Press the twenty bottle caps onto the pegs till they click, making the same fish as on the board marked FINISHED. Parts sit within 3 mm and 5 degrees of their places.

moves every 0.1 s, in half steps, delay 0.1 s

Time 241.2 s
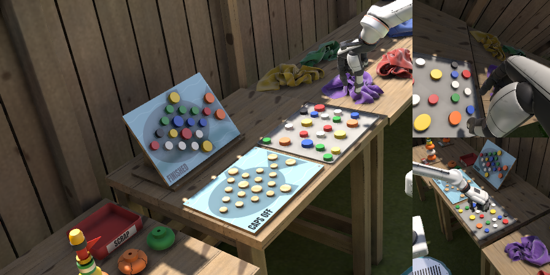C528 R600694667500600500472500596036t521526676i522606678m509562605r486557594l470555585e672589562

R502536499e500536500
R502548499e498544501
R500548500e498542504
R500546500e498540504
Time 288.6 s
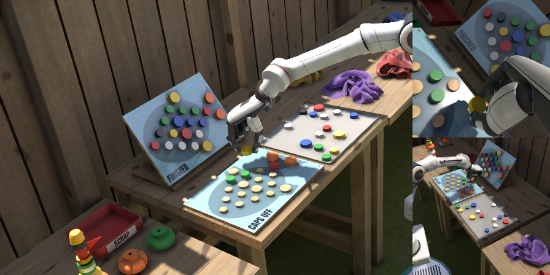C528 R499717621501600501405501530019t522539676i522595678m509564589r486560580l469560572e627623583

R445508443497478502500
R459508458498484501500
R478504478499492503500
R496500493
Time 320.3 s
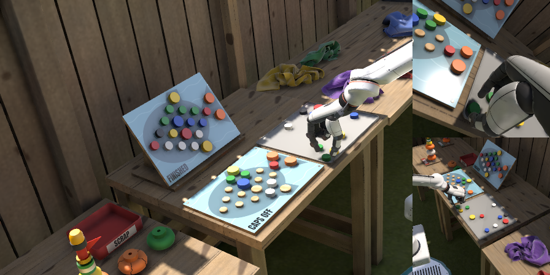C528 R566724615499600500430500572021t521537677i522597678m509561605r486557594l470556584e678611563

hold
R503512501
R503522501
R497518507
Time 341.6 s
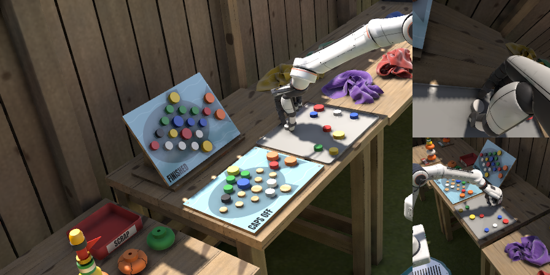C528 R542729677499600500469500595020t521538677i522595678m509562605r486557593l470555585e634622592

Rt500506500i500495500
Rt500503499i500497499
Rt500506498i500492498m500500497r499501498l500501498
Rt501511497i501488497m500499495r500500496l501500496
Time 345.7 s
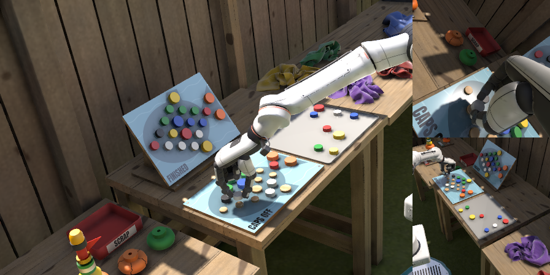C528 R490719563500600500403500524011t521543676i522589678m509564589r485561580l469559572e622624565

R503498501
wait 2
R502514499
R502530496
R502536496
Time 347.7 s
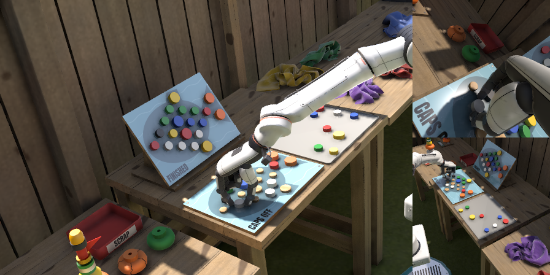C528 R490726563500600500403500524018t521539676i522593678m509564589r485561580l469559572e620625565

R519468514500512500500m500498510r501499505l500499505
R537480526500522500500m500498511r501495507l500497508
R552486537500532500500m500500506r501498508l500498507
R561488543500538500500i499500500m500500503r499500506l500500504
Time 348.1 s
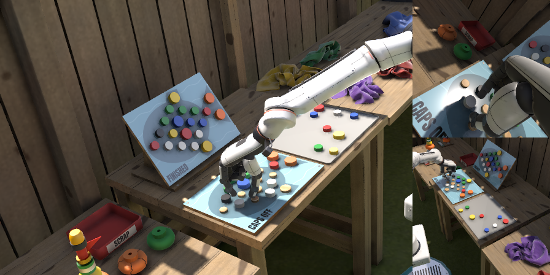C528 R497720568500600499408500539019t521538676i522596678m509561600r487557587l469556580e627621565

R566490547502540499500m499500503r499501505l501500502
R567492549502540499500t500499500l501500502
R566494547502538499500m500500503r500500503l501499503
R566496547502538499500m500501503r500500502
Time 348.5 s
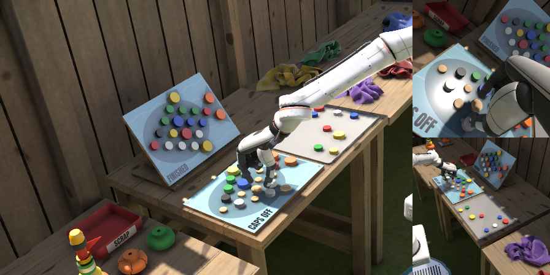C528 R509719577499600499421500561020t521537676i521596678m509561602r486558592l469556583e634617566

R566496547502540499500
R566498547502540496500m500501502
R566498547502540496500
R566500547501540497500
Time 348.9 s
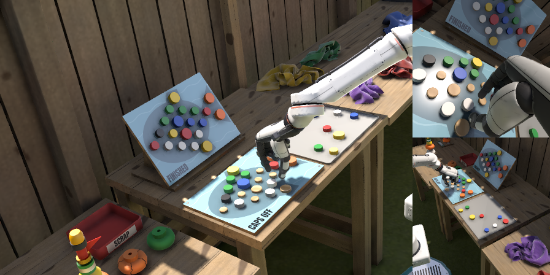C528 R524719588499600500445500583020t521537676i521596678m509561605r486558593l469556584e643614566

R566498547501538497500
R566500547501538497500
R566500547502540499500
R566502547502540499500
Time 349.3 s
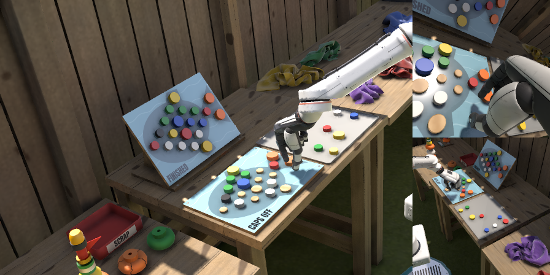C528 R536719597499600499467500594020t521537676i521596678m509561605r486558593l469556584e647613567

R566502547501540497500
R566504547501540497500
R566506547501540497500
R566506547501540497500
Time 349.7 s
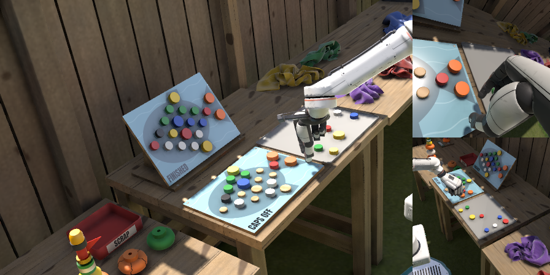C528 R552719608499600500500500600020t521537676i521596678m509561605r486558593l469556584e652612568

R566506547501538497500
R566508547501540497500
R565510546501540497500
R562514545501538497500
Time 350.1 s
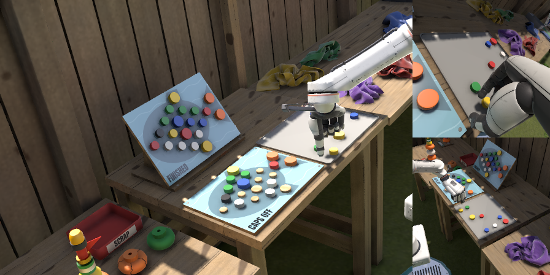C528 R564721617499600499525501597020t521537676i521596678m509561605r486558593l469556584e653612569

R553514539502532499500
R541514528502524499500
R522508514501514497500
R508502504
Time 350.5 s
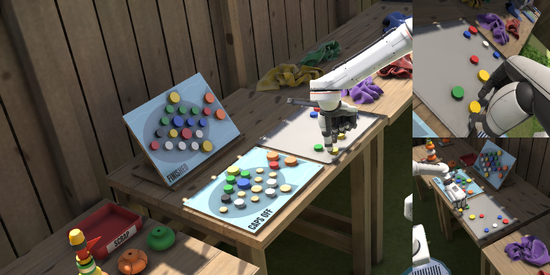C528 R574724624499600500545501589020t521537676i521596678m509561605r486558593l469556584e653612571

hold
hold
hold
hold
R503512501
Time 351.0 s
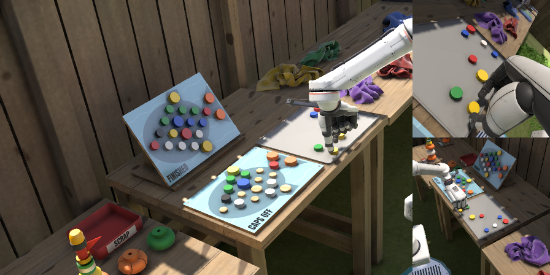C528 R574724624501600500546500589020t521537676i521596678m509561605r486558593l469556584e652612571

R506526501
R506528501
R503520501
hold
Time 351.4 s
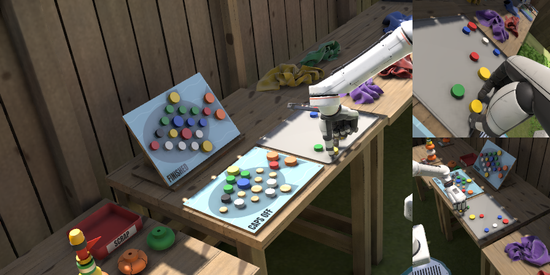C528 R574728624501600500546500589020t521537676i521596678m509561605r486558593l469556584e650613571

Ri501500500
Rt501504499i501495499m499500499r500500499l501500499
Rt501508499i501491498m500500496r500500496l501500496
Rt501511498i501488497m500500495
R500500500i501490498m500500495r500500496l501501496
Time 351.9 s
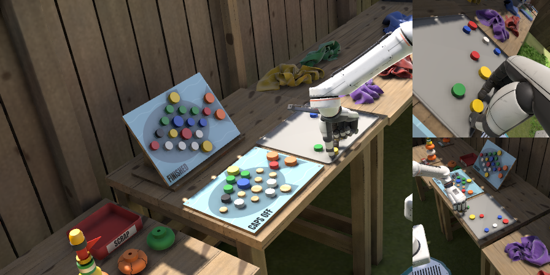C528 R574729624501600500546500589017t521540675i522594677m509561603r486558592l470556583e650613572

R501496502t501508499i501494499m500500495r500500496l501501496
Ri501494499m500500496r500501496
Rt501508499i501493499m500500496r500501496l500501497
Rt501509498i501491498m500500496r500501496l500501497
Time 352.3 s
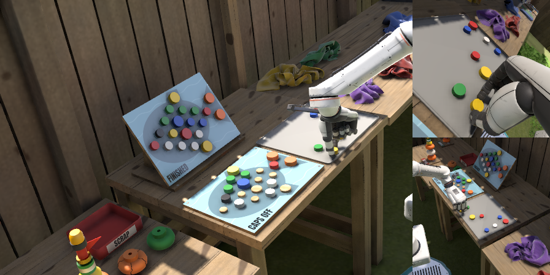C528 R574729624501600500546500589011t521543676i522589677m509561597r486558587l470557578e650613572

Rm500500496r500501496l500501497
Rt501510498i501490498m500500496r500501496l500501497
R503496501m500501497l500501497
R503480501r499502498l500501498
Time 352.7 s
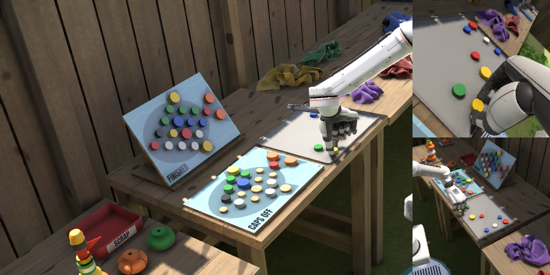C528 R574729624501600500546500589011t521543676i522589677m509562591r486559581l469559574e650613572

R499464498501498502500m500502498r499502498
R483466490501484502500
R469476480500468500500
R455482473499462498500
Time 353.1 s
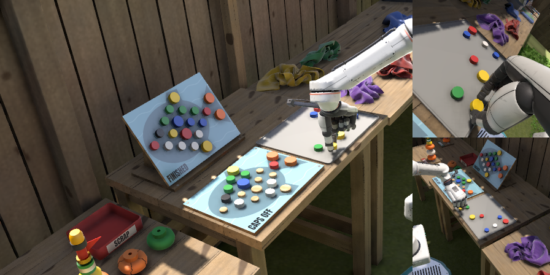C528 R573723623500600500541500591012t521543676i522589678m509564589r486560580l469559572e653612571

R446482466500462500500
R442484464500462500500
R441486463499460503500
R439488464499460503500
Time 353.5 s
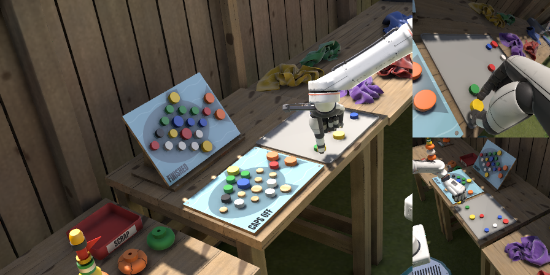C528 R561720617501600501514499599012t521543676i522589678m509564589r486560580l469559572e653612569

R440490465499462503500
R439490464498462501500
R442492464498462501500
R442494464499460503500
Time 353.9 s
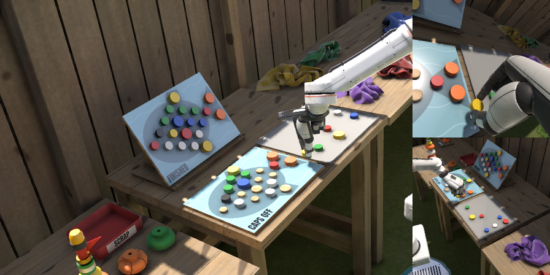C528 R548718609501600501485500599012t521543676i522589678m509564589r486560580l469559572e651612569

R441494463498460504500
R439494464498462504500
R439496464499462503500
R439498464498462501500
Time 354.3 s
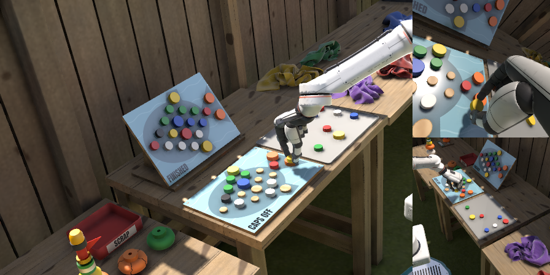C528 R534717601501600501457500590012t521543676i522589678m509564589r486560580l469559572e648613568

R439496464498460501500
R440498465498462504500
R440498465498462504500
R441500463498460504500
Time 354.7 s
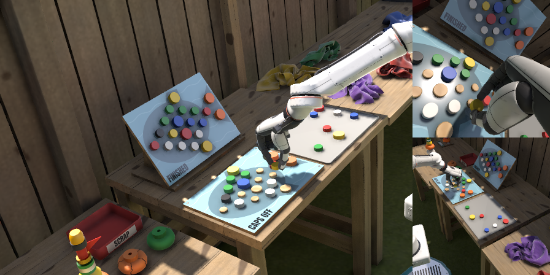C528 R521717593501600501433500574012t521543676i522589678m509564589r486561580l469559572e642614568

R441500463498460504500
R440502465499462503500
R440504465498462501500
R440504465497462502500
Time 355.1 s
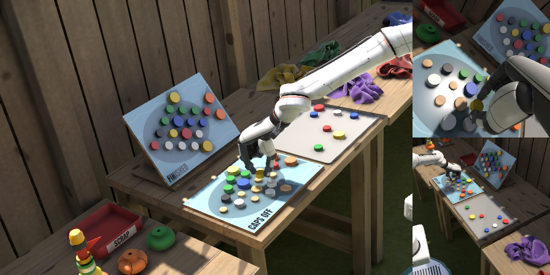C528 R508717585501600501414500551012t521543676i522589678m509564589r486561580l469559572e635617568

R442504467498464504500
R452506472498472504500
R465506480497480502500
R482502491
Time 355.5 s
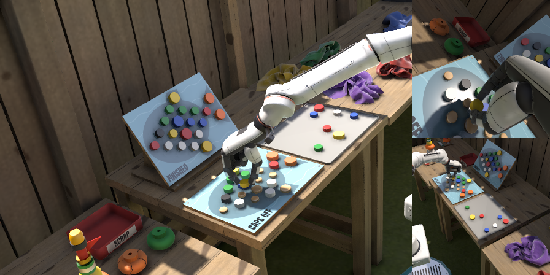C528 R495719577501600501404501527012t521543676i522589678m509564589r486561580l469559572e626621569

hold
hold
hold
R503516501
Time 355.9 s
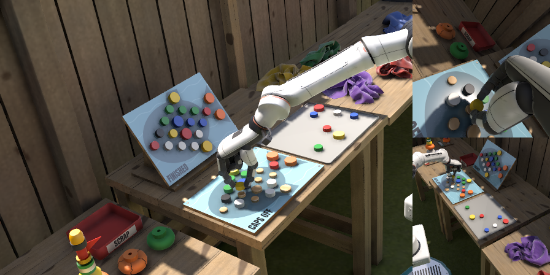C528 R492719576500600500403500523012t521543676i522589678m509564589r486561580l469559572e624622569

R503532501t500510498i501489497
R503536501
R501526502
R501514502
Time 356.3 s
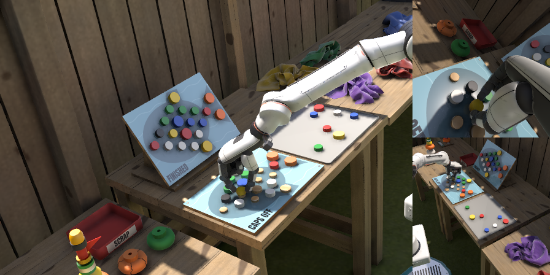C528 R492725576500600500403500523012t521543676i522589678m509564589r486561580l469559572e622624569

R503504501
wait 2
Rt501505499i501495499
R503498501t500501500i500500501
Rt500499500i500501500
Rt500498500i500501500
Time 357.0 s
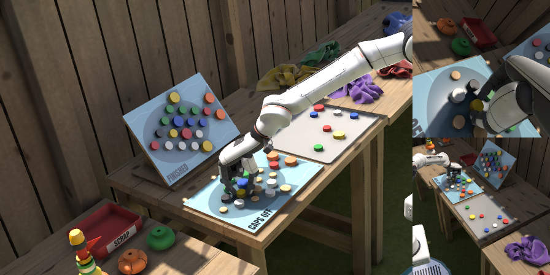C528 R493726576500600500403500523014t521541677i522590678m509564589r486561580l469559572e622624569

Rt500498500i500502499
R503494501t500497500i500503500
R503478501t500492500i499509500m500499506r500500504l501498504
R505464504r500498505l500498504
R519468528500506500500t501494500i500507500m500497511r500497510l501497508
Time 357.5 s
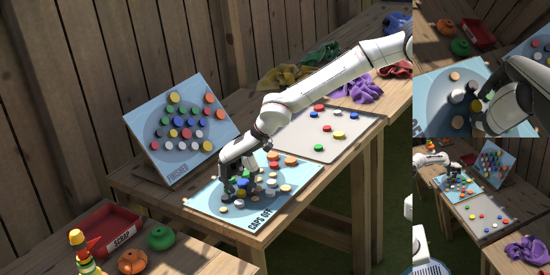C528 R493724576500600500403500523022t521536677i521596678m509563592r486560582l469558574e622623569

R536482553500512500500m499499510l500499505
R549488576500518500500r500500505l501500505
R555490586500520500500m500500503r500500503l501500502
R559490591500520500500m500501503r500500503l501500502
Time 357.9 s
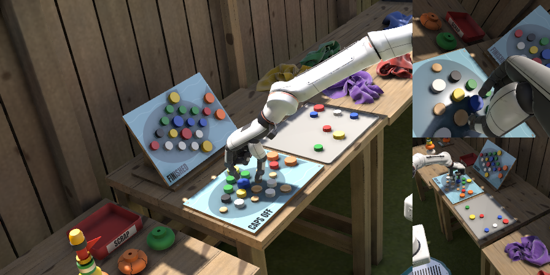C528 R500720589500600500406500533028t521532677i522601678m509561603r486558590l469557581e629620571

R562492591502522499500l500500502
R562494591502522499500r500500502l500500502
R560494592502522499500
R560494592502522499500l501499501
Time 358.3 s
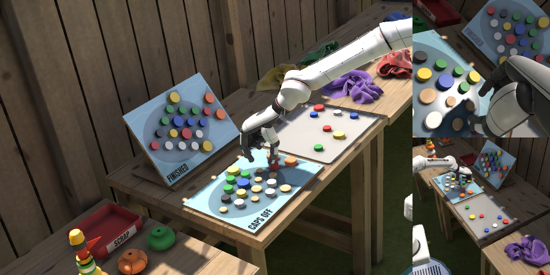C528 R513719609499600499412499548028t521532677i522601678m509562605r486558593l469556583e638616574

R559496591501520497500l501499501
R560498592501520497500
R560498592502522499500
R563498593502522499500
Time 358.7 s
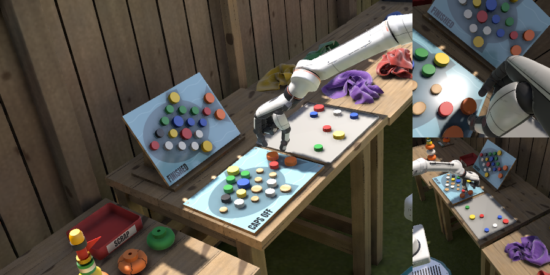C528 R526719628499600499421500561028t521532677i522601678m509562605r486558594l470555584e643615577

R561496594503522498500
R560498592503522498500
R560500592502522499500
R563500593502522499500
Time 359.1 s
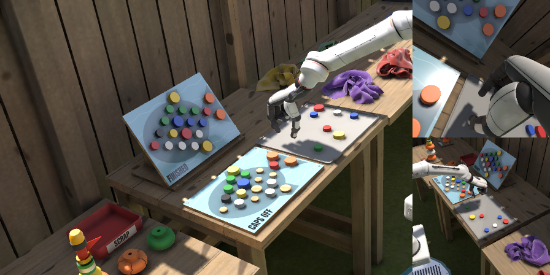C528 R539719648499600499432500573028t521532677i522601678m509562605r486558594l470555584e647614579

R561502594502522499500
R560502592502522499500
R560502592502522499500
R560502592503522498500
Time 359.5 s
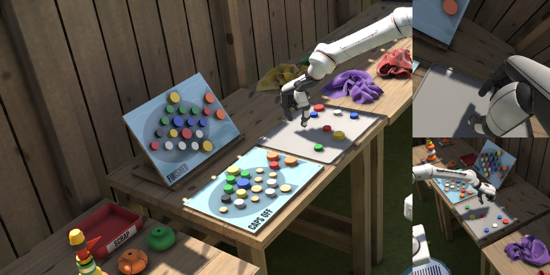C528 R551719668499600499445501583028t521532677i522601678m509562605r486558594l470555584e648614583

R560504592503522498500
R560506592502522499500
R560508592502522499500
R560508592502522499500
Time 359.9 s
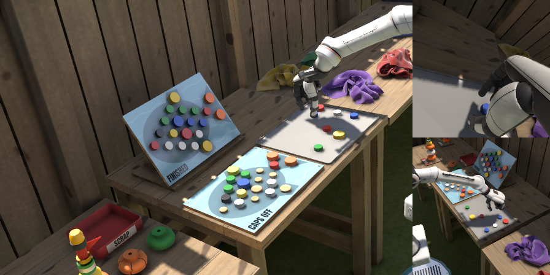C528 R564720688499600499459501591028t521532677i522601678m509562605r486558594l470555584e647616589

R558510589504520499500
R550512575504518499500
R536510553502512499500
R519504528502508499500
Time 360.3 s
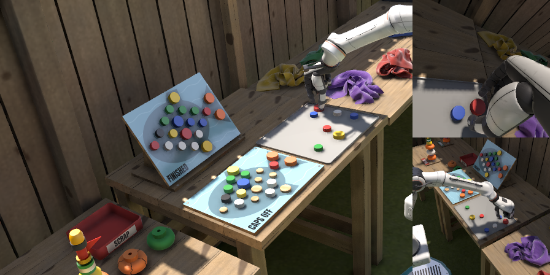C528 R575723705499600499472501596028t521532677i522601678m509562605r486558594l470555584e646619597

hold
hold
hold
hold
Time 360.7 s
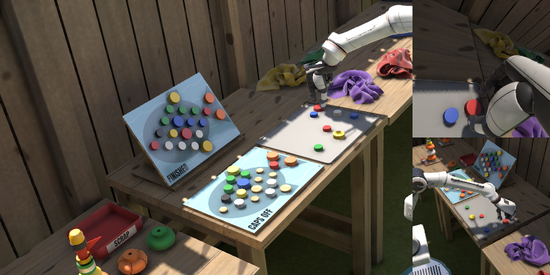C528 R577724708500600500474500597028t521532677i522601678m509562605r486558594l470555584e646620599

hold
hold
R501498497
hold
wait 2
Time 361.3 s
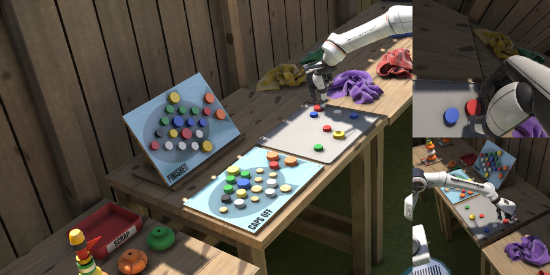C528 R577724707500600500474500597028t521532677i522601678m509562605r486558594l470555584e646620599

R500512500
R500524500
R501526497
R502516499
